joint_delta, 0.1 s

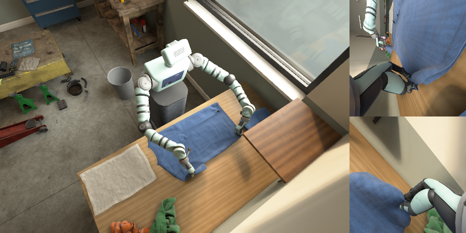R joints 71 43 -41 64 44 -52 53, 781 -247 71, 37 0 -93, 93 0 37, 0, tips 13 28 104, 18 40 105, 4 37 105. L joints 72 50 -47 55 -89 60 64, 725 247 39, 58 0 -81, 0 100 0, 0, tips 17 -38 103, 19 -51 104, 4 -32 102. Torso joints 166. Base. Camera 918 -511 1342, -40 28 -88, 53 85 3

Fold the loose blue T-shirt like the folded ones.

R477529515582516440537500t506541474i495472481m501487491 L481527505557495483533500t503466474i497521490m501508494
